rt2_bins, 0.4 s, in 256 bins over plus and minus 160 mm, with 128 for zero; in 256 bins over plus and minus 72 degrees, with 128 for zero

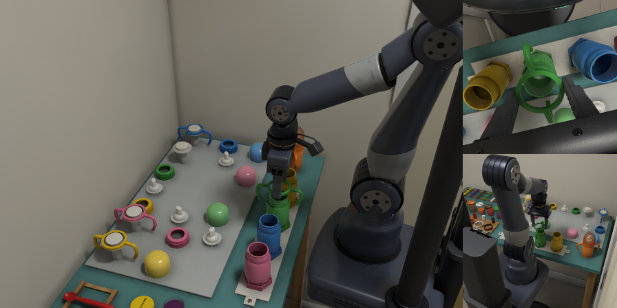R 284 29 141, 0 0 -100, -18 98 0, 59. Base. Camera -20 899 883, 37 -73 -58, -90 -44 -1

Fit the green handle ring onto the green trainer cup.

0 128 128 117 128 128 129 129 128 128 128
